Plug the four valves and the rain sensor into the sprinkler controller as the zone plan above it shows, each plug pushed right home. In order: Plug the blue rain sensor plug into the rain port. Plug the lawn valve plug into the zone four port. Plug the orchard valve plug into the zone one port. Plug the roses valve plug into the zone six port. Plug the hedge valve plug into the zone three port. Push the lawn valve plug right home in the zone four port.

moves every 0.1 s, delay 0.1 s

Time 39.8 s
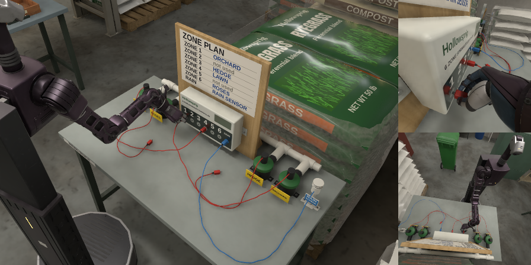C544 R481780563533584543573506432011t511527604i520550605m505551604r491536547l482535543e406748509

R501500506t506524490i498488495m500489495
R503500508
R503500509500500500500t506525489m500488495
hold
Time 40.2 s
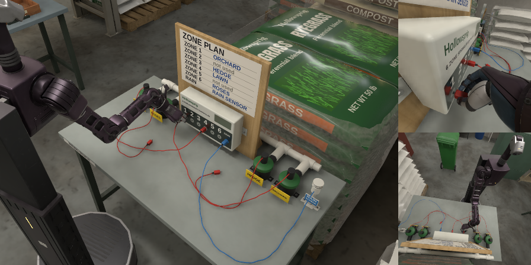C544 R482780564533584543573506432010t511528604i520550605m505551604r491536547l482535543e407747510

hold
R503501510t507526488i497487495m499487494
R504502511t508528487i497486494m499486493
R504501511
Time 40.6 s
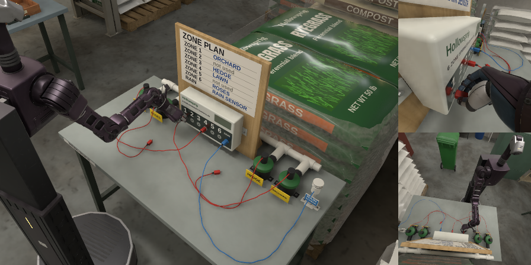C544 R482780564533585542572506431010t510528603i519550605m504551604r491536547l482535543e407747510

Rt506528487m500487494
hold
hold
hold
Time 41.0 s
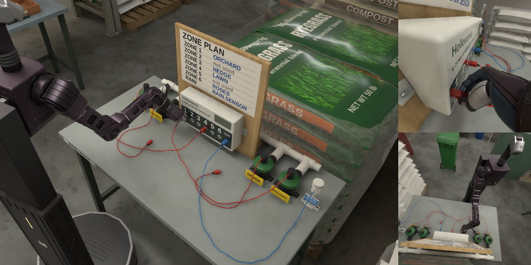C544 R483780565533584542572506431010t509529603i518551605m503551604r491536547l482535543e408747511

hold
Rt507526488
R501501505t503513496i500493498m501493498
R500501503t500499500i500501500m500500501
R500500502t500498500i500502500m500502500
R499498501t500496500i499504500m499504500
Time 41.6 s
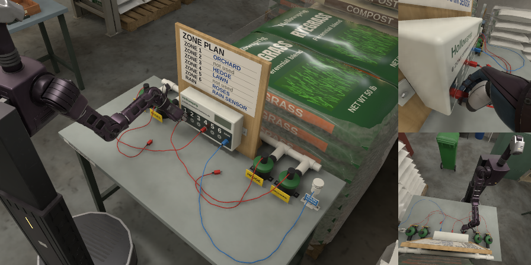C544 R483780565533584543573506432014t509527603i518553605m503554605r491536547l482535543e408747511

R495490496t502492500i500507500m500507499r500499502l500499502
R488481490t503493501i501508500m501507500r500499503l500499503
R476481484500498500500i502504500m502503500r501497504l501498503
R464487480500495500500r500499505l501499504e469514481
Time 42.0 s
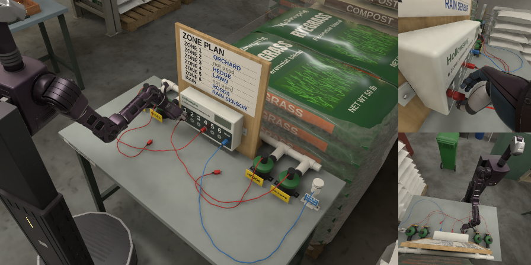C544 R479774562532584543573506432029t511520604i519560605m504560605r491534550l482534545e404749508

R455495478500493500500l500500503e460515474
R450502478499491500500t501500500r500501503l500500503e458514468
R448507478499490500500r500500502e462511461
R448510478499490500500e467509455
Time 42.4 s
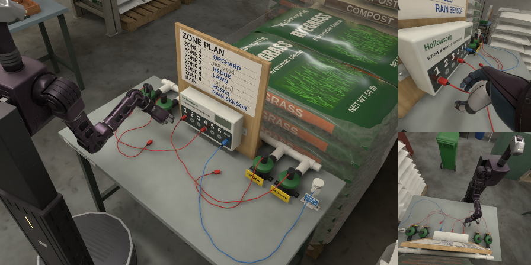C544 R460774554527584546581506441028t512519604i520560605m505560605r492534554l482533549e388755496

R450516478500491500500l500500501e478506450
R454524479500493500500r500500501e489504447
R462534480e501501449
R470539482e503499459
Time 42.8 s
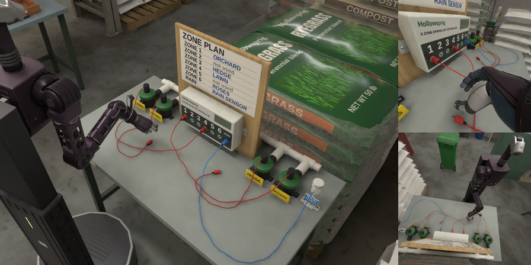C544 R443782545524584548586506449028t512519604i520560605m505560605r492534555l482533550e383756476

R479536485e499498473
R484528490e494498484
R491515495
hold
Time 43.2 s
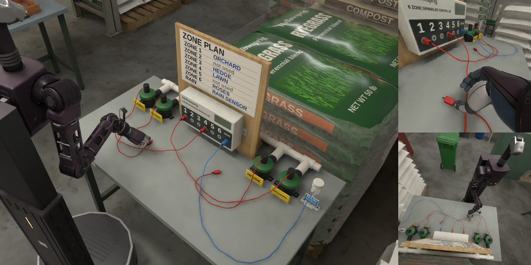C544 R436794541523584548586506449028t512519604i520560605m505560605r492534556l482533550e382756468

R499501500
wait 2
R503508506
R506516511
R509522515
